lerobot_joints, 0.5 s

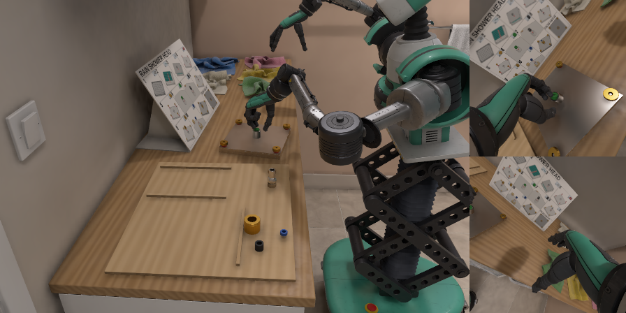R joints 75 99 -35 131 -88 80 -143, 400 -328 239, 0 0 -100, 100 0 0, 96, tips 15 -12 123, 21 106 124, 4 106 125, -13 107 122, -28 104 102. L joints 85 37 -78 116 51 -71 51, 493 -7 69, 4 -3 -100, -87 49 -4, 23, tips 15 -28 124, 23 -66 126, 7 -67 125, -10 -40 66, -22 -39 59. Torso joints 212. Base. Camera 446 1185 625, 10 -87 -49, -100 -10 -3
{"right_j1.pos": 74.7, "right_j2.pos": 98.9, "right_j3.pos": -35.0, "right_j4.pos": 131.5, "right_j5.pos": -88.1, "right_j6.pos": 80.2, "right_j7.pos": -143.3, "right_grip.pos": 100, "right_thumb_x.pos": 15.0, "right_thumb_y.pos": -12.0, "right_thumb_z.pos": 123.1, "right_index_x.pos": 21.1, "right_index_y.pos": 105.7, "right_index_z.pos": 124.2, "right_middle_x.pos": 4.0, "right_middle_y.pos": 106.3, "right_middle_z.pos": 125.3, "right_ring_x.pos": -12.5, "right_ring_y.pos": 106.7, "right_ring_z.pos": 121.6, "right_little_x.pos": -28.1, "right_little_y.pos": 104.4, "right_little_z.pos": 102.2, "left_j1.pos": 84.5, "left_j2.pos": 36.8, "left_j3.pos": -77.9, "left_j4.pos": 115.9, "left_j5.pos": 50.9, "left_j6.pos": -71.4, "left_j7.pos": 51.0, "left_grip.pos": 24, "left_thumb_x.pos": 15.1, "left_thumb_y.pos": -27.7, "left_thumb_z.pos": 124.5, "left_index_x.pos": 23.4, "left_index_y.pos": -65.9, "left_index_z.pos": 125.6, "left_middle_x.pos": 6.5, "left_middle_y.pos": -66.5, "left_middle_z.pos": 125.0, "left_ring_x.pos": -10.0, "left_ring_y.pos": -40.2, "left_ring_z.pos": 66.0, "left_little_x.pos": -21.5, "left_little_y.pos": -39.5, "left_little_z.pos": 59.1, "t1.pos": 212.2, "forward.pos": 0.0, "left.pos": 0.0, "turn_left.pos": 0.0}

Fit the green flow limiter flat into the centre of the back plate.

{"right_j1.pos": 74.7, "right_j2.pos": 98.8, "right_j3.pos": -34.9, "right_j4.pos": 131.4, "right_j5.pos": -88.2, "right_j6.pos": 80.3, "right_j7.pos": -143.3, "right_grip.pos": 100, "right_thumb_x.pos": 14.9, "right_thumb_y.pos": -12.0, "right_thumb_z.pos": 123.1, "right_index_x.pos": 21.1, "right_index_y.pos": 105.6, "right_index_z.pos": 124.3, "right_middle_x.pos": 3.9, "right_middle_y.pos": 106.3, "right_middle_z.pos": 125.3, "right_ring_x.pos": -12.6, "right_ring_y.pos": 106.7, "right_ring_z.pos": 121.6, "right_little_x.pos": -28.2, "right_little_y.pos": 104.3, "right_little_z.pos": 102.2, "left_j1.pos": 84.1, "left_j2.pos": 37.8, "left_j3.pos": -77.8, "left_j4.pos": 116.4, "left_j5.pos": 50.8, "left_j6.pos": -70.9, "left_j7.pos": 50.6, "left_grip.pos": 25, "left_thumb_x.pos": 14.9, "left_thumb_y.pos": -27.3, "left_thumb_z.pos": 125.0, "left_index_x.pos": 23.2, "left_index_y.pos": -65.2, "left_index_z.pos": 125.9, "left_middle_x.pos": 6.5, "left_middle_y.pos": -66.6, "left_middle_z.pos": 125.0, "left_ring_x.pos": -10.0, "left_ring_y.pos": -40.2, "left_ring_z.pos": 66.0, "left_little_x.pos": -21.2, "left_little_y.pos": -39.4, "left_little_z.pos": 58.5, "t1.pos": 212.2, "forward.pos": 0.0, "left.pos": 0.0, "turn_left.pos": 0.0}
